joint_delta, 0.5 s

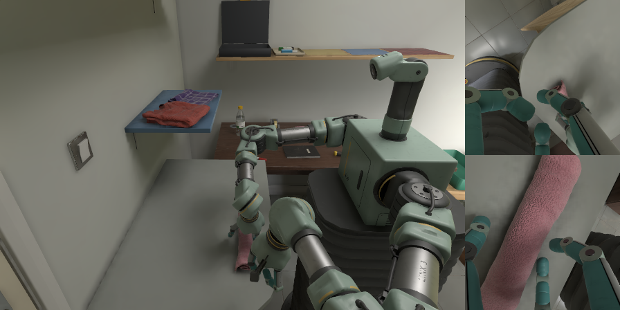R joints 86 2 -106 94 -130 119 52, 405 -21 815, -8 -37 -92, -100 0 9, 64, tips 0 -82 146, 17 9 147, -17 10 147. L joints 92 65 -87 139 -127 94 48, 392 234 939, 26 -17 -95, 97 4 25, 10, tips 0 0 146, 16 -10 108, -17 -10 108. Torso joints 321. Base. Camera 419 707 1543, 7 -88 -48, -100 -7 -2

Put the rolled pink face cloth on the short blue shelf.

R488498494492493491503499t500500500i500500500m500500500 L500500500500500500500501t500501501i500500500m501500501
